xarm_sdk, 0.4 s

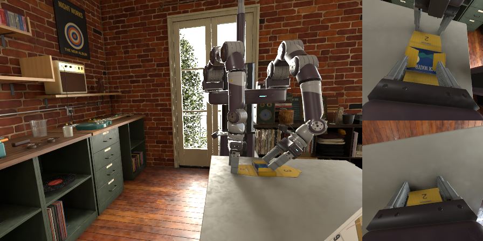R 419 -145 873, 0 -7 -100, -100 10 -1, 72. L 438 2 898, -5 -74 -68, -100 8 -1, 72. Base. Camera 1190 -309 1211, -98 -7 -16, -6 100 -4
right.set_servo_cartesian([419.0, -144.8, 873.3, -179.5, -3.9, -95.6])
right.set_gripper_position(652)
left.set_servo_cartesian([438.1, 1.8, 897.9, -179.4, -47.5, -94.9])
left.set_gripper_position(650)
base.move(0.0, 0.0, 0.0)

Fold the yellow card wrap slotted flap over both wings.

right.set_servo_cartesian([420.4, -138.9, 878.2, -179.4, -3.9, -95.6])
right.set_gripper_position(654)
left.set_servo_cartesian([436.8, 1.4, 893.3, -179.3, -47.1, -95.0])
